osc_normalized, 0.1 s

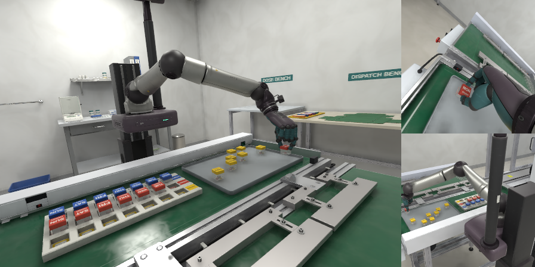R 655 334 60, 0 0 -100, 100 -6 0, 14, tips 15 26 124, 15 65 125, 7 44 67, -10 41 60, -21 40 54. Base. Camera 1067 -345 286, -80 56 -21, 59 81 -8

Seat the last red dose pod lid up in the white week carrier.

[-0.014, -0.067, 0.027, -0.001, 0.000, 0.007, 0.99, 0.000, 0.000, 0.000, 0.000, 0.000, 0.000, 0.000, 0.000, -0.006, 0.000, 0.000, 0.000, -0.003, -0.001, -0.010, 0.000, 0.000, 0.000]
